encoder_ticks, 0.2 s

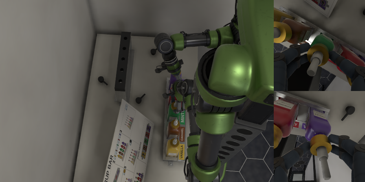R joints -25 -22 117 34 -113 94, 217 -118 189, -17 -24 -96, 58 -81 10, 33, tips 0 -25 145, 12 25 146, -12 26 146. L joints -73 -33 125 -18 -65 -162, 182 49 190, 4 21 -98, 58 -80 -15, 33, tips 0 25 144, 12 -25 147, -12 -25 146. Torso joints 837. Base. Camera 176 617 1548, 13 -39 -91, -96 -29 -1
1764,1795,3381,2432,768,3117,33,0,-25,145,12,25,146,-12,26,146,1223,1673,3471,1843,1311,206,33,0,25,144,12,-25,147,-12,-25,146,837,0,0,2048

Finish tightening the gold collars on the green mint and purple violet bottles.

1782,1789,3385,2443,795,3156,16,0,-8,139,12,11,142,-12,11,142,1206,1704,3454,1747,1204,442,39,0,28,144,12,-27,147,-12,-28,146,837,0,0,2048
